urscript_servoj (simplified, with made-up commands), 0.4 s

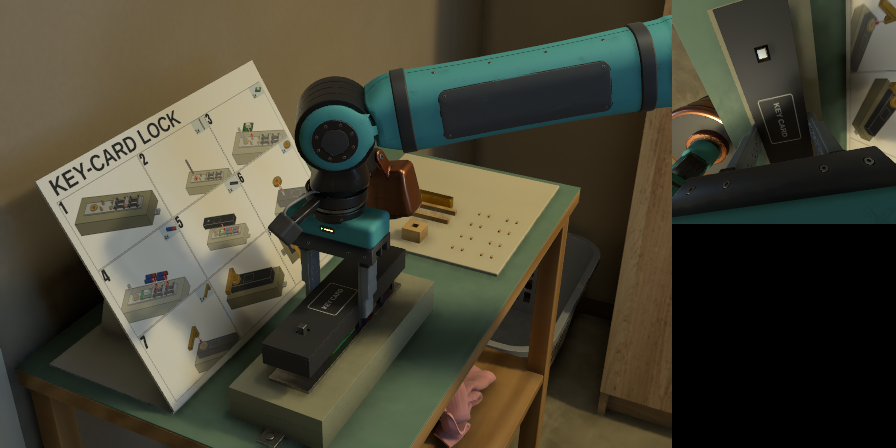R joints -23 8 92 0 80 118, 683 270 91, 0 0 -100, 100 -8 0, 60. Camera 321 1074 701, 36 -79 -50, -92 -40 -2
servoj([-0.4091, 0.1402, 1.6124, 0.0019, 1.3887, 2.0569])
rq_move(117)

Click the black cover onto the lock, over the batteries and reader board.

servoj([-0.4083, 0.1466, 1.6560, 0.0016, 1.3385, 2.0561])
rq_move(140)
